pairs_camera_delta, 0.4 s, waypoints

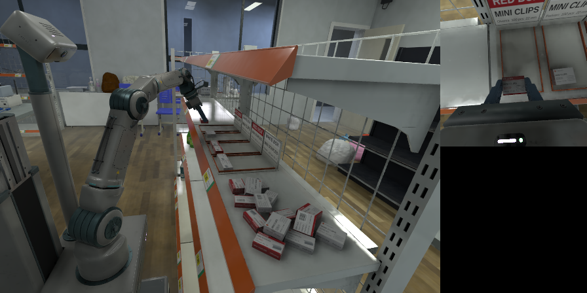R -81 -144 1062, 44 79 44, 21 38 -90, 47. Base. Camera 1280, 5 -92 -38

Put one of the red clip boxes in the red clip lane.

position x=+0 y=+3 z=+2 rotation rx=+0.0 ry=-0.2 rz=-0.1 grip=-8 | base forward=+0 left=+0 turn_left=+0.0
